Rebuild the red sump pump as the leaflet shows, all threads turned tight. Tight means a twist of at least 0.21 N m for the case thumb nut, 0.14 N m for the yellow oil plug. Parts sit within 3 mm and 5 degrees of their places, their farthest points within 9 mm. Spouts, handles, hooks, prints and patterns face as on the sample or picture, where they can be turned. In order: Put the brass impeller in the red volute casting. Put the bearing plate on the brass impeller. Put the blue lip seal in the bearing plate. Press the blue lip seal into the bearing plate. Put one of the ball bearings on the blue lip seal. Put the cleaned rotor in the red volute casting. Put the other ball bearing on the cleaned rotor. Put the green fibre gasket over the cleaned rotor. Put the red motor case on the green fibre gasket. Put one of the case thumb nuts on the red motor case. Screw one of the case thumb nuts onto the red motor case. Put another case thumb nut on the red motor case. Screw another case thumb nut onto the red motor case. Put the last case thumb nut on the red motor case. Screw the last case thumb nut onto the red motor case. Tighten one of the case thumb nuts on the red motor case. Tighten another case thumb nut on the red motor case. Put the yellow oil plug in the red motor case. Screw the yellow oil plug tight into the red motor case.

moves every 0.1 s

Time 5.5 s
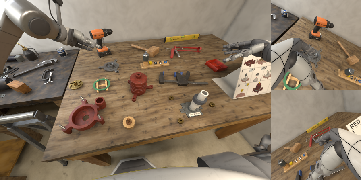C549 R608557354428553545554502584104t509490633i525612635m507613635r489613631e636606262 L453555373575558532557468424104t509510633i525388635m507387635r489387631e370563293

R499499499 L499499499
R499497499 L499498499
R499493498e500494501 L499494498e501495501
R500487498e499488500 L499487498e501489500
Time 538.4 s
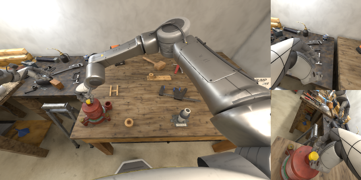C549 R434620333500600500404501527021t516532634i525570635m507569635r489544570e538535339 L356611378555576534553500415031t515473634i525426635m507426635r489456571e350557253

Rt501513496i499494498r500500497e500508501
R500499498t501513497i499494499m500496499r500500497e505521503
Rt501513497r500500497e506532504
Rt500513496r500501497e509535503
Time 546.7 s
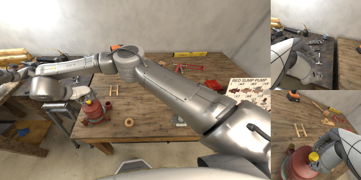C549 R434620333500600500566500575029t515528634i526573635m506573635r489546562e500549321 L356611378555576534553500415031t515473634i525426635m507426635r489456571e350557254

R501499499500480501500m500501501r500499506e507483506 Le501504504
R501499499500459501500r500499506
R503498499500449500500r500499505
R503498499500447500500r500498504
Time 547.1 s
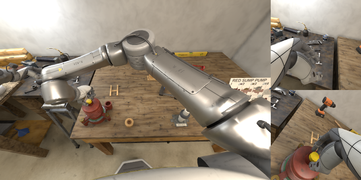C549 R434620333500600500511500599030t515527634i526574635m506574635r489545569e509540327 L356611378555576534553500415031t515473634i525426635m507426635r489456571e351557254

R502498499500447500500
R501499499499447500500
R501499499499447501500m500501500r500500501
R501499499499447501500
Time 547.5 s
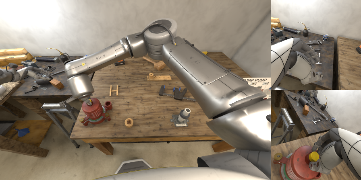C549 R434620333501600500444501583030t515527634i526574635m506574635r489543571e526535335 L356611378555576534553500415031t515473634i525426635m507426635r489456571e350557254

R502499499499451501500
R502499499499456501500e525504508
R501498500499465501500e514500504
R499497501499482502500e504499501
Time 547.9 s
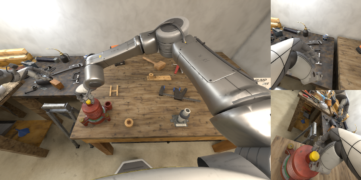C549 R434620333502600501404501528031t515527634i526574635m506575635r489544571e536535338 L356611378555576534553500415031t515473634i525426635m507426635r489456571e350557253

hold
hold
hold
Rt500502500i500498500m500497500
